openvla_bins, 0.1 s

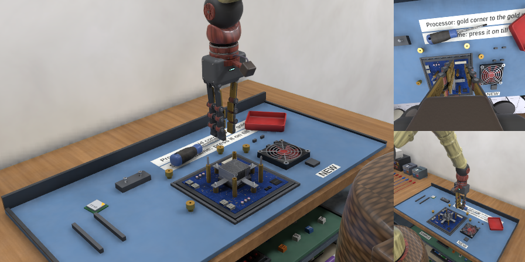R 65 -9 1120, 4 89 45, 78 -30 54, 28. Camera 596, -4 -90 -43

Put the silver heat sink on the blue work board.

131 135 112 126 127 127 118
